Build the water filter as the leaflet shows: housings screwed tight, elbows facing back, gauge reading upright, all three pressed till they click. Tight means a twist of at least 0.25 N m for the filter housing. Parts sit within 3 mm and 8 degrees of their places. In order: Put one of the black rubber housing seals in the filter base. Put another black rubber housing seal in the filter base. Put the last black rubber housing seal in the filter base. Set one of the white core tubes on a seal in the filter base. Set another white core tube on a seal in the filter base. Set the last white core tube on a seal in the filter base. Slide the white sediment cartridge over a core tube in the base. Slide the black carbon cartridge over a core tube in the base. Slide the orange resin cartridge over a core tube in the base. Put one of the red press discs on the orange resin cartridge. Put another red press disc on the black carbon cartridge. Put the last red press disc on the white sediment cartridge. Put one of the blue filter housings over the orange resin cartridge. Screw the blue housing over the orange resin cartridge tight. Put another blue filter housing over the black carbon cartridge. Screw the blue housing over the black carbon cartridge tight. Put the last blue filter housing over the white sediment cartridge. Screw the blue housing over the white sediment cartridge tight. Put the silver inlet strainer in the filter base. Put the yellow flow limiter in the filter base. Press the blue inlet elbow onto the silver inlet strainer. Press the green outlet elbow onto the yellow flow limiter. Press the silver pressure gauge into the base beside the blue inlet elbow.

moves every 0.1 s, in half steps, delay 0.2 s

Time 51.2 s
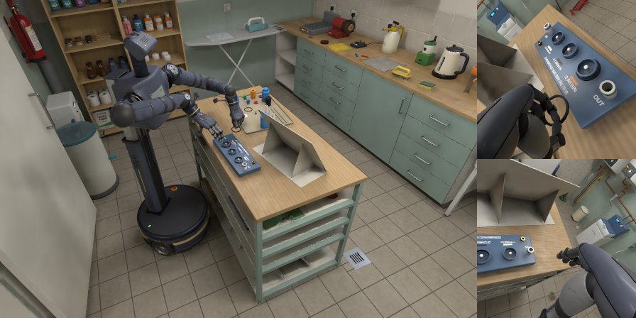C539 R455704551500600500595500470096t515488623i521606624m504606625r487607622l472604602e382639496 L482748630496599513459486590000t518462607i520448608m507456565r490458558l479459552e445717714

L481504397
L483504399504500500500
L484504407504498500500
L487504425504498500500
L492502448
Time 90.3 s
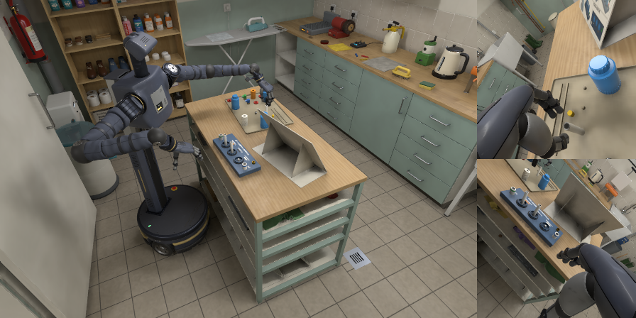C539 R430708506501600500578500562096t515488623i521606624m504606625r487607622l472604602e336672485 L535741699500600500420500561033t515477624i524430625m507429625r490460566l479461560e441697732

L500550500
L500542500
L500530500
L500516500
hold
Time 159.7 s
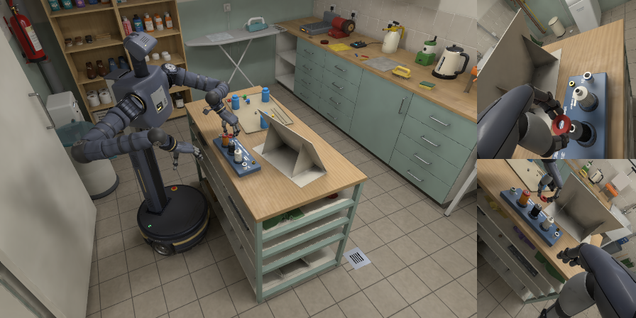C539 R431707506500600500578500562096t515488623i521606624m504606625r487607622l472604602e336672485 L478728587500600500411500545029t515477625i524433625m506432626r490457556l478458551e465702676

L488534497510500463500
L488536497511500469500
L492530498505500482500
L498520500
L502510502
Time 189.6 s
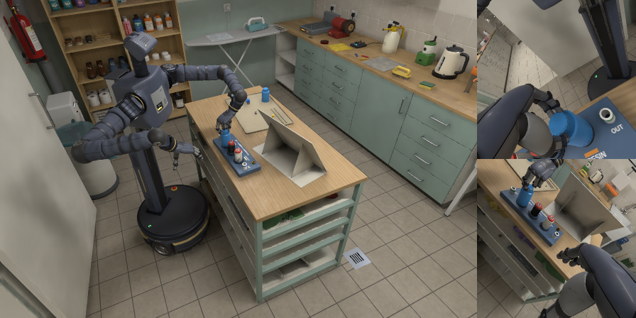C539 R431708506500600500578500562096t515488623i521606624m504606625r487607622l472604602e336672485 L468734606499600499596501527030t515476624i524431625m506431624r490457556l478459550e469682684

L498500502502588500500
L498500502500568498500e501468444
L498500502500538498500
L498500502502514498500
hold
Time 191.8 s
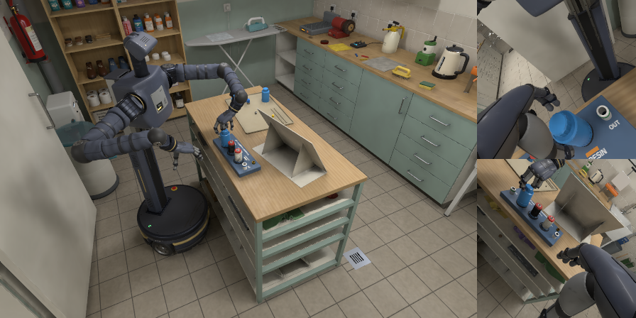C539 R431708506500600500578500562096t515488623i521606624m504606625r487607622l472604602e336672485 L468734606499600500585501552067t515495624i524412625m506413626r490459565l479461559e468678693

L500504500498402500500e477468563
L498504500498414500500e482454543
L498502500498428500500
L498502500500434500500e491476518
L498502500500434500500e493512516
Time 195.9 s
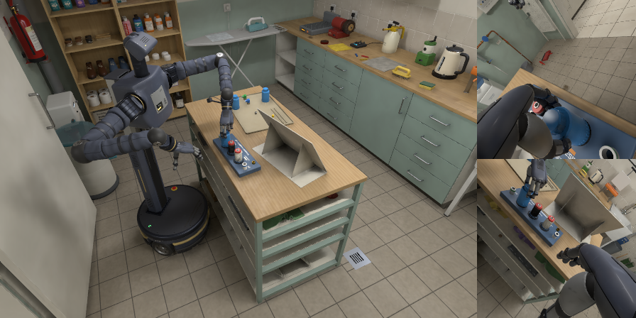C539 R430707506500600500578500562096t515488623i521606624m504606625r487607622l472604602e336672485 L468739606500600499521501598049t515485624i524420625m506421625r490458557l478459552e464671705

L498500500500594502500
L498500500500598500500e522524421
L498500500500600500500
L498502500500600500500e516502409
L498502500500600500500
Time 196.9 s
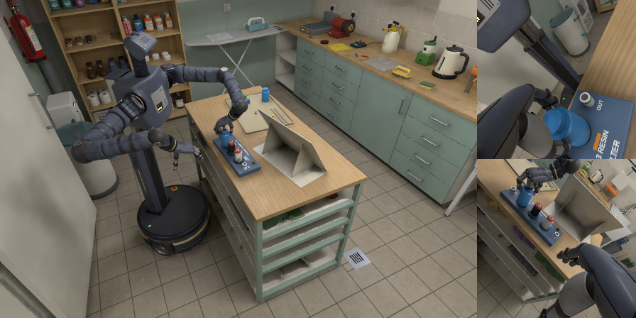C539 R431708506500600500578500562096t515488623i521606624m504606625r487607622l472604602e336671485 L468739606498600500594502467049t516485624i524421625m505422625r490458556l478458551e470678667

L498500502500504498500
hold
Lt501464490i498518496m501517495r499499500
Lt500482497i499509499m501508498r500499500
L498498502t501500500i500499500m499500500r500501500
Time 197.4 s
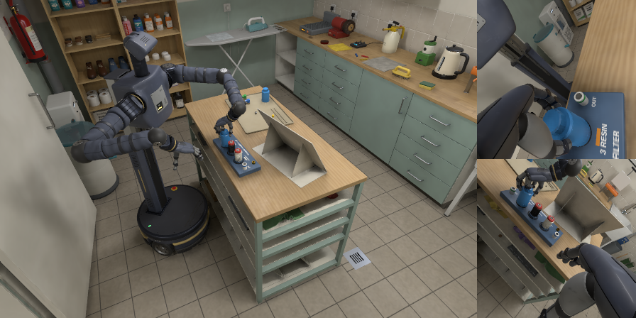C539 R431708506500600500578500562096t515488623i521606624m504606625r487607622l472604602e336671485 L468739606498600500591502458049t516486624i524421625m506422625r490458556l478458551e470678666

Lt500501500i500498500m499498500r500501500
Lt500502500i500497500m500497500
Lt500502500i500496500m500496500
Lt500508499i500492500m500492500r500500502l500501502
L500498500500484498500t500508499m500493500r500501504l500501503e502492508
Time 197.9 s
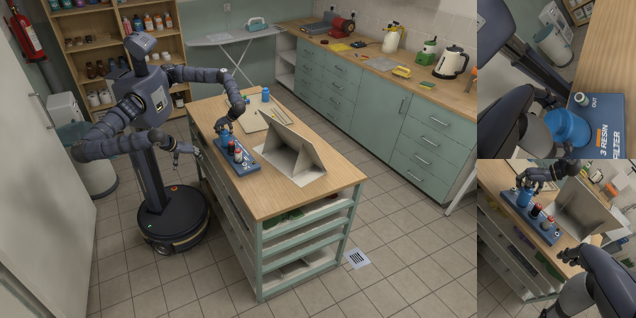C539 R431708506500600500578500562096t515488623i521606624m504606625r487607622l472604602e336671485 L468739606498600500591502458056t516490625i524418625m506419625r490458556l478458551e470678666

L502494500500460500500t500504500i500496500l501503504
L502488502500436500500m501498500r500501506l501501505
L500486502500416500500t500498501l500500503e499498574
L500488502500404500500r500500504l500500503e496494586
L500492502500400500500r500500502e490496593
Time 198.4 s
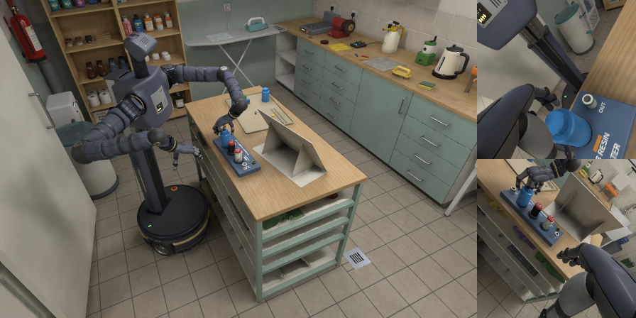C539 R431707506500600500578500562096t515488623i521606624m504606625r487607622l472604602e336672485 L468737606499600500600501501069t516496624i524412625m506412625r490460563l479460557e470677676

L498496500498400500500r500500502e484492597
L500498500498402500500l501500501
L500500500498402500500
L500500500498404500500l500500501e477468567
L498500500498414500500e480446549
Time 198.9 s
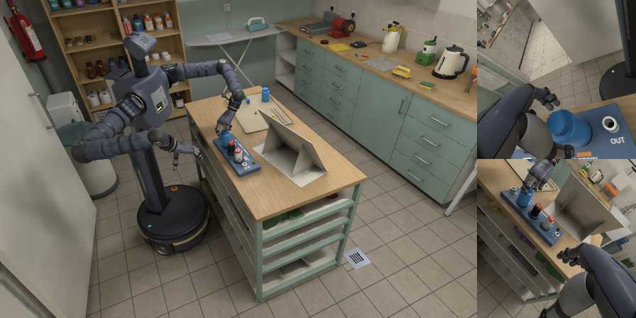C539 R431708506500600500578500562096t515488623i521606624m504606625r487607622l472604602e336672485 L468736606499600500559501581068t515495625i524412625m506412625r490460566l479461559e466675699

L498498500500428498500
L498500500500438498500
L500498500500442500500
L498500500500442502500e496494508
L498500500500442500500e500536510
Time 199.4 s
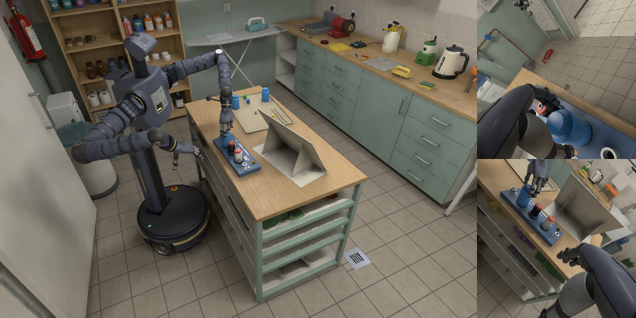C539 R430708506500600500578500562096t515488623i521606624m504606625r487607622l472604602e336672485 L468736606500600500496500600068t515495625i524412625m506412625r490460566l478461560e463662706

L500502500500438500500e502562510
Re500500500 L502502500500426498500e506566496
L502506500500414498500
L502508498500406498500
L502510496500402498500
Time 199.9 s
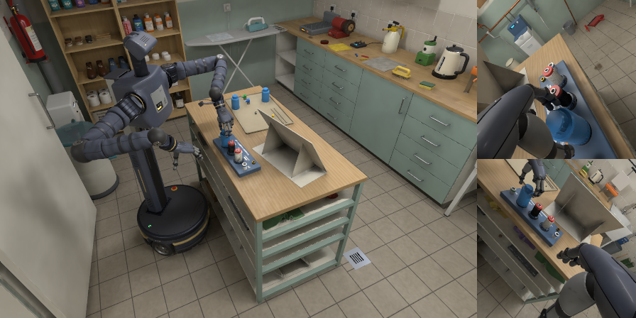C539 R431708506500600500578500562096t515488623i521606624m504606625r487607622l472604602e335671485 L468737607500600500437500578068t515495625i524412625m506412625r490460566l478461560e464675705

L500510498500412498500e524524417
L498508500500428500500e519506425
L500506500502456500500e512496447
L500502500502482500500
L500502502502496500500
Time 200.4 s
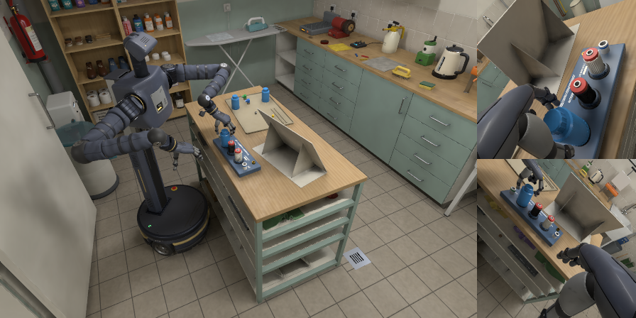C539 R431708506500600500578500562096t515488623i521606624m504606625r487607622l472604602e336672485 L468738606501600499402501519068t515495625i524412625m506412625r490460566l478461560e469680688

L500500502
Li500502500m500502500
L500500500t500497500i500505500m500505500
L500502500i500505500m500505500
Lt499497500i500505500m500505500
L500502502t499497500i500505500m500505500
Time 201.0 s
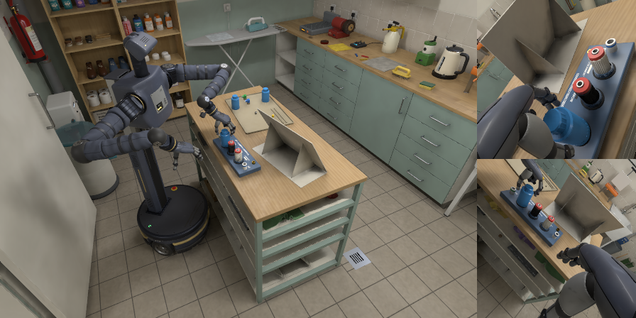C539 R431708506500600500578500562096t515488623i521606624m504606625r487607622l472604602e336672485 L468739606501600500401501517063t516493625i524415625m506415625r490460566l478461560e469680687

Lt500497500i500505500m500505500
Lt500497500i500505500m500505500
Lt500497500i499500500m500500499
Lt500497500i500499500m500499500
Lt500499500i500501500m500501500
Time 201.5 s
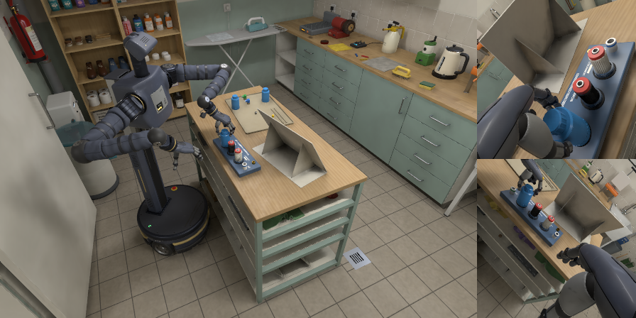C539 R430708506500600500578500562096t515488623i521606624m504606625r487607622l472604602e336672485 L468739606501600500401501517054t515488625i524419625m506419625r490460566l478461560e469680687

Lt501485498i499510499m500510498r500500498l501500498
L500500500500518500500t502471494i498516498m499516496r500500497
L498500500500542500500t503464490i498520496m499519494r500500497l501500497
L498500500500568500500m500518495r500500497e485482563
L498500502500588500500t502463490i499521496m500520495r500500497l501500497
L498500502500596500500r500500497
Re500502500 L498500502500596502500t502464490m500521494r500500497l500500498e479462557
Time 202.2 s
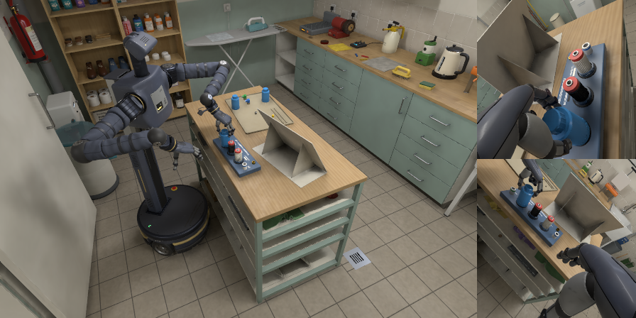C539 R431707506501600500578500562096t515488623i521606624m504606625r487607622l472604602e336671485 L468739606501600500419501559049t516485624i524421625m506421625r490460562l479461556e466676699

L498500502500586502500r500500497l500500498e485450533
L498500502498570502500
L498500502498562502500r500499498l500499498
L498500502500560502500
L498500502500560500500e505494486
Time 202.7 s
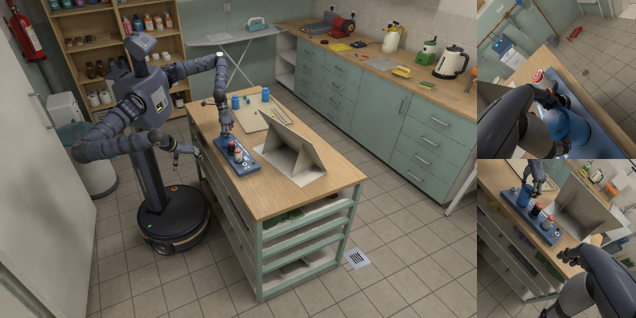C539 R431708506500600500578500562096t515488623i521606624m504606625r487607622l472604602e336672485 L468739606500600499481501598049t515485624i525422625m506421625r491460558l479460553e463667707

L498502502500560500500r499499499l500499499
L498500500500562502500
L498500502502574502500
L498502502500588500500r500498499l500499500e518538453
L498502502500596500500
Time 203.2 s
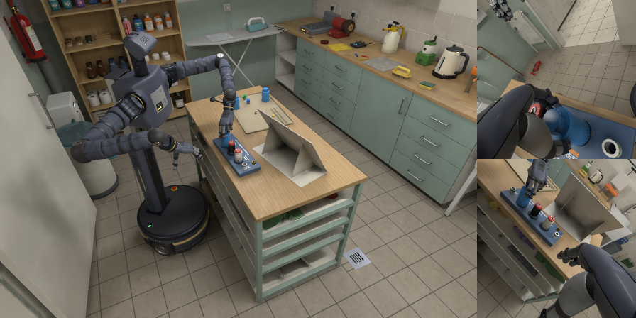C539 R431708506501600500578500562096t515488623i521606624m504606625r487607622l472604602e335671485 L468739606500600499539501592049t514485624i525422625m506421625r490459557l478459551e465672703

L498500502500600500500e522518419
L498502502502600500500
L498502500502600500500t505463489i497520496
L498502500502600500500e508502408
L500502502500598500500
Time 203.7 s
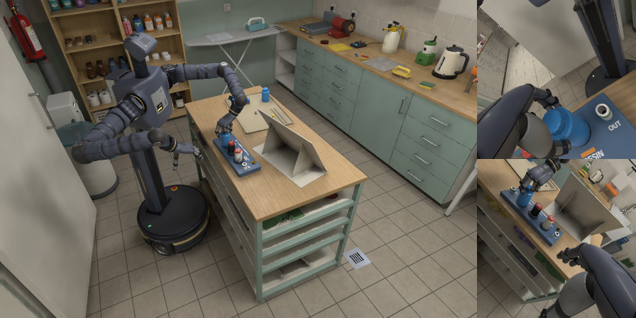C539 R431708506500600500578500562096t515488623i521606624m504606625r487607622l472604602e336672485 L468739606499600499597502525049t514486624i524423625m506422625r490457556l478458551e470678682

L500500502500584500500e501494426
L500500502502566498500
L500500502502540498500
hold
hold
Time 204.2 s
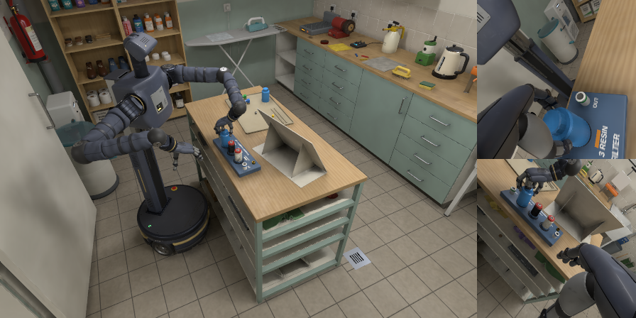C539 R430708506500600500578500562096t515488623i521606624m504606625r487607622l472604602e336672485 L468739606498600501591502459049t516487624i524423625m506423625r490457556l478458551e470677665

Lt501469493i499516497m500515496
L500498502t500488499i500506499m500506499
Lt500501500i500499500m500499500
Lt501502500i499498500m500498500
Lt501502500i499497500m500497500
L500498500500496500500t501503500i500496500m500496500
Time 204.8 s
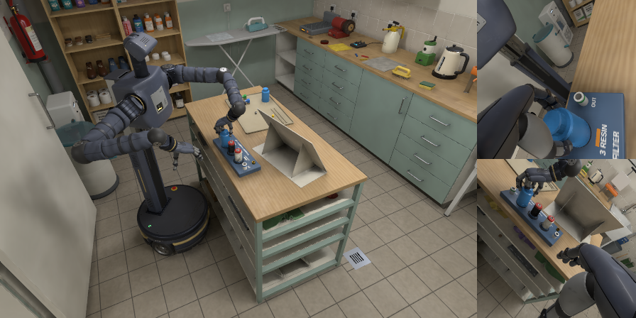C539 R430708506500600500578500562096t515488623i521606624m504606625r487607622l472604602e336672485 L468739606499600501591502458053t515489625i524421625m506421626r490457556l478458551e470677665

L500496500500476500500t500508500i500490500m500491500r500500503l500500502
L500492500500450500500t499506500i500493500m500493500r500501504l501502505e502496540
L500488502500426500500t499503500i500496500r500502507l500501503e501494564
L500488502500410500500t499499500r500501504l501502505e500494578
L500492502498402500500r500500503e494496592
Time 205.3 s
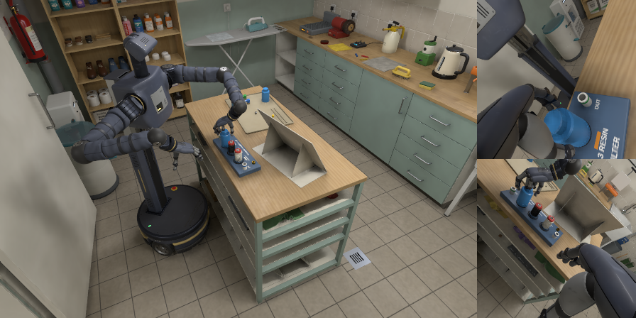C539 R431708506501600500578500562096t515488623i521606624m504606625r487607622l472604602e336671485 L468738606499600501598501483069t516496625i523412625m506412626r490458559l478459554e470676673

L500494502498400500500r500500502e488494597
L500494500498400500500r500500502l500500502
L498498500500402500500
L498500500500404500500r500501501l500500501e477474575
L500500500498406500500r500501501
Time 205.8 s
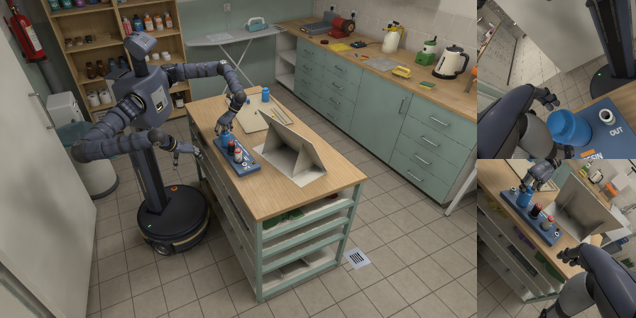C539 R431708506501600500578500562096t515488623i521606624m504606625r487607622l472604602e336671485 L468736606499600500574501567068t515495625i524412626m506412625r490459565l479461559e467674696

L498498500498420500500e482446541
L498498500498436498500
L500498500500444498500e490440504
L498500500500446500500e494456496
L498500500500446500500e496492506
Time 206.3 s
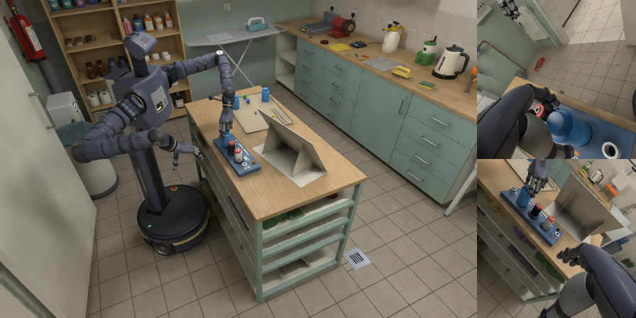C539 R430708506500600500578500562096t515488623i521606624m504606625r487607622l472604602e336672485 L468736606500600499509501600068t515495625i524412626m506412625r490460566l479461560e463661705

L498500500500444500500e501532512
L500500500500444500500e503560514
L502502500500432500500e506580504
L502508500500412500500
L502508498500402498500
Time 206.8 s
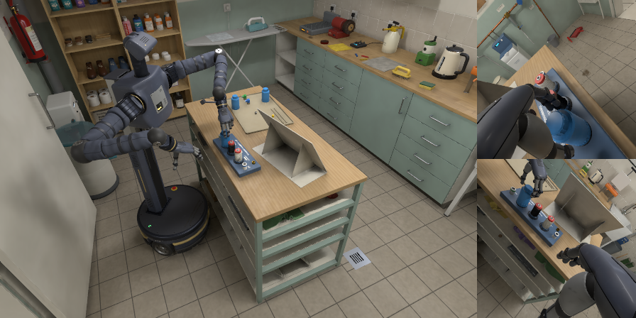C539 R430708506500600500578500562096t515488623i521606624m504606625r487607622l472604602e336672485 L468736607500600500459500591068t515495625i524412626m506412625r490460566l479461560e463670707

L500510498500402498500
L500510498500412498500
L500508498500428500500e517520423
L500506500502456500500e510508446
L500504502502482500500
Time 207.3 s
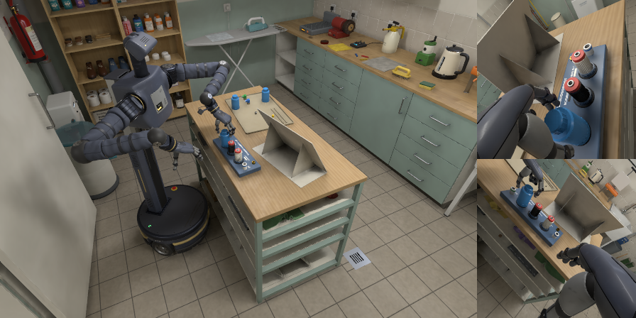C539 R430708506500600500578500562096t515488623i521606624m504606625r487607622l472604602e336672485 L468739606501600499405501530068t515495625i524412626m506412625r490460566l479461560e468680690

L498502502502496500500
hold
Lt500499500i500501500m500502500
Lt500496500i500504500m500505500
L500502500
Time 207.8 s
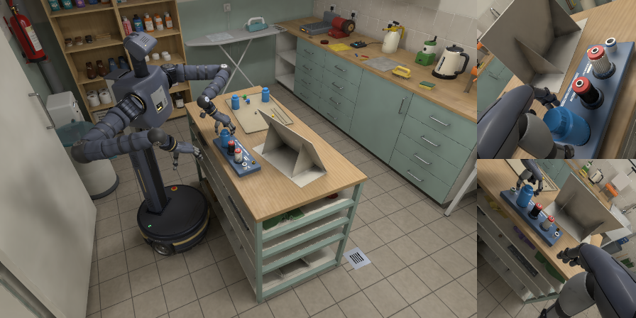C539 R431707506501600500578500562096t515488623i521606624m504606625r487607622l472604602e336672485 L468739606501600500401501517068t515495625i524412626m506412625r490460566l479461560e469680687

Lt500496500i500504500m500505500
Lt500496500i500505500m500505500
Lt500496500m500505500
Lt500496500i500505500m500501500
Lt500496500i500499500
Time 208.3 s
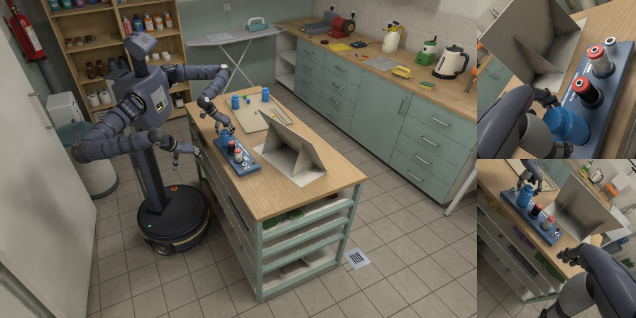C539 R431708506500600500578500562096t515488623i521606624m504606625r487607622l472604602e336672485 L468739606501600500401501517055t515489625i524418626m506419626r490460566l479461560e469680687

Lt500499500i500501500m500501500
Lt501485498i499508499m500509498r500500499l500500499
Lt502472494i499516498m500516496r500500497l501500497
L500500500500520500500t503464490i499520496m500520494
L500500500500546500500r500500497l501499497
L500500500500574500500t503463489i498521496m499520494r500500497e483482569
L498500500500594500500m499520494l500500498
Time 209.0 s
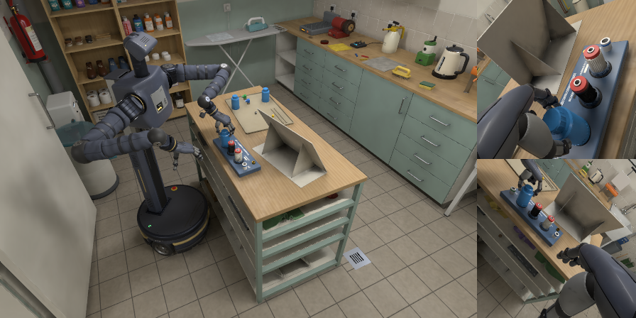C539 R431708506500600500578500562096t515488623i521606624m504606625r487607622l472604602e336672485 L468740606501600500405501532049t515485624i524421625m506421625r490460562l479461556e468679691

L498500500498598500500r500500497l500500498e475466575
Re500502502 L498502500498590502500e480454551
L498502500500582502500r500499497l500499498
L498500500500572500500
L498500500498564500500
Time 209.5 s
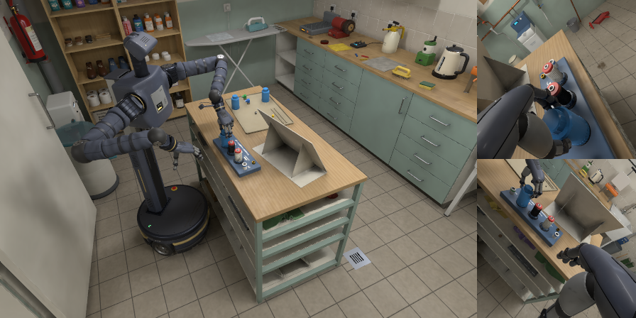C539 R431708506500600500578500562096t515488623i521606624m504606625r487607622l472604602e336672485 L468740606500600500460500592049t515485624i523421625m505421625r490459558l479460553e463670707

L498502500498560500500r499499499l500499498
L498500500500562500500e504516494
L498500500500566500500e508554494
L498500500500570500500r500499499e507574484
L498502500500578500500
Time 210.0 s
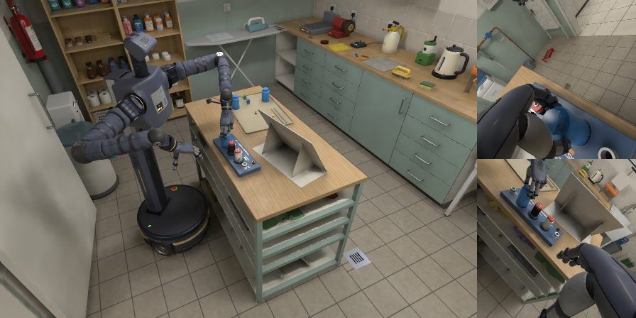C539 R430708506500600500578500562096t515488623i521606624m504606625r487607622l472604602e336672485 L468740606500600499518501598049t514485624i523421625m505422625r490458557l478458551e464672706

L498502502500592500500
L498502500500604500500
L498502500500608500500
L498500500500600500500e518506407
L498500502502584500500
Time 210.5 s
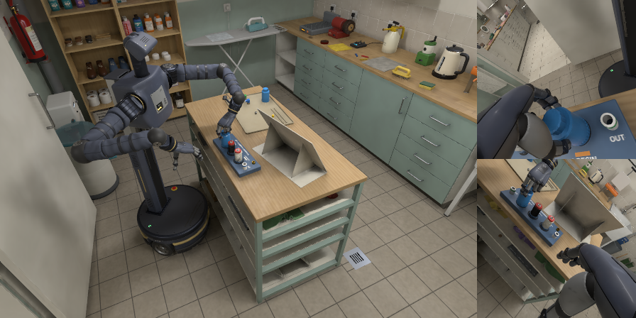C539 R431708506500600500578500562096t515488623i521606624m504606625r487607622l472604602e336672485 L468740606499600499586501550049t515485624i524421625m505422625r490457556l478458551e468683690

L498500502502560500500
L498500502502530500500
hold
Lm501517495
hold
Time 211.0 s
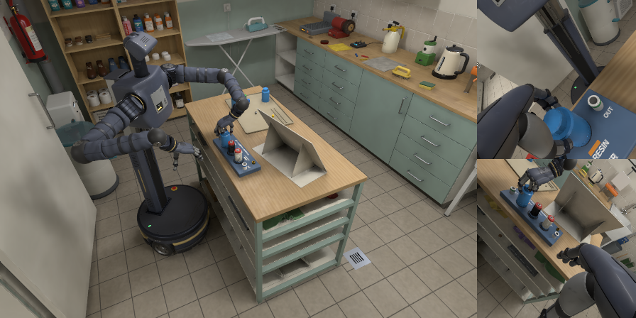C539 R431708506500600500578500562096t515488623i521606624m504606625r487607622l472604602e336672485 L468740606498600500600502508049t518486624i523422625m505423625r490457556l478458551e470683677

L498500504500512498500e502492492
L498500504500538498500
L498500504502546500500t499462489i499519496
L500500504502528500500
Lt494462489
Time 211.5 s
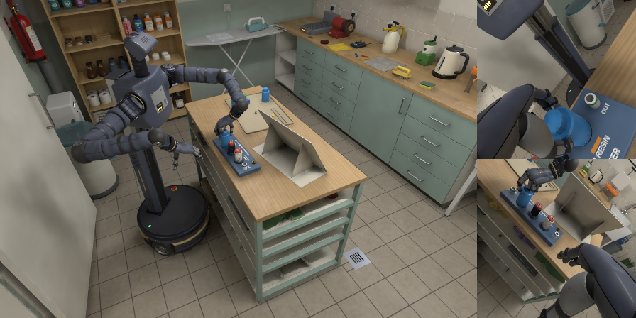C539 R431708506500600500578500562096t515488623i521606624m504606625r487607622l472604602e336672485 L468740606498600500599502488048t521486624i523421625m505424625r490457556l478458551e470682672

hold
Lt492462489m501515495
L500500506502508498500
L500500506502518498500t491462488
L500500506502520498500
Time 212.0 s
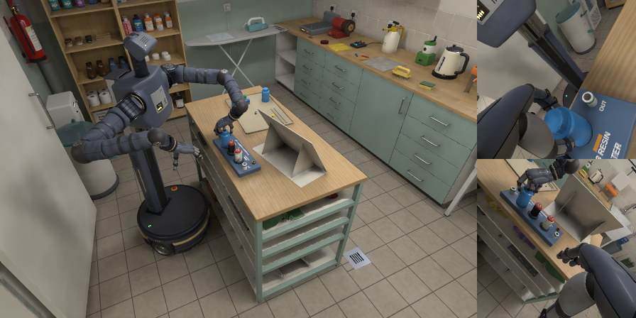C539 R431708506500600500578500562096t515488623i521606624m504606625r487607622l472604602e336672485 L468740606498600500599502484048t521486624i523421625m505424625r490457556l478458551e470682671

Lt489462488m502515495
hold
L500500506500506500500t488462488
hold
Lt487462488m503516495
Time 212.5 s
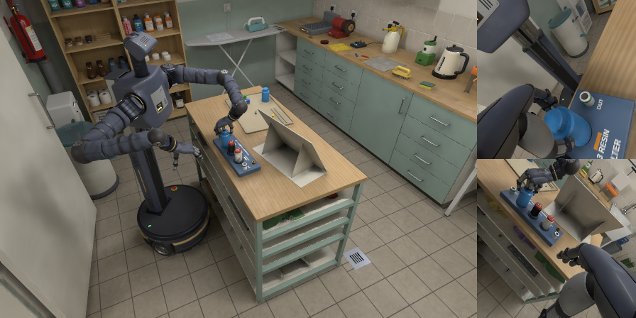C539 R431708506500600500578500562096t515488623i521606624m504606625r487607622l472604602e336672485 L468740606498600500597502477048t521486624i523421625m504424625r490457556l478458551e470682670

L500500506502502498500t493478496i500511499m501509498
L500498506502496498500t499498500i500501500m500501500
L500498506500494498500t500501500i500499500m500499500e502492504
L500498504500498498500t501502500i499497500m500497500
Lt501502500i500496500m500496500
